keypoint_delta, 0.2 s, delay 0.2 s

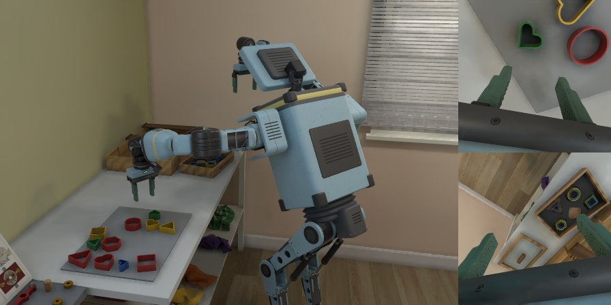R 79 429 2063, 0 100 0, -80 0 -60, 110. L -329 742 1526, 0 100 0, -75 1 -66, 61. Base. Camera 841, 0 35 94, 100 -1 0

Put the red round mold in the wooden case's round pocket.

R500500500 L473524421500499498499500499 B500500500
